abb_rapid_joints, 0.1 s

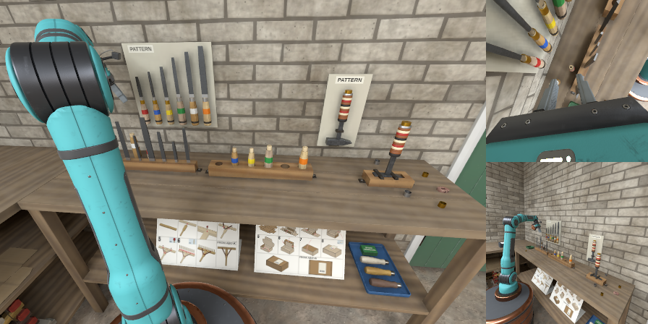R joints -13 4 84 -25 92 -89, 699 48 307, 8 -42 -90, -98 -19 0, 36. Camera -296 -140 507, 83 -26 -49, -31 -95 -1
MoveAbsJ [-12.9,4.1,84.2,-25.4,92.5,-89.0], vmax, fine, tool0;
g_MoveTo 35.7;

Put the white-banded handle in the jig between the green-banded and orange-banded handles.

MoveAbsJ [-15.0,10.0,76.8,-25.9,93.6,-90.0], vmax, fine, tool0;
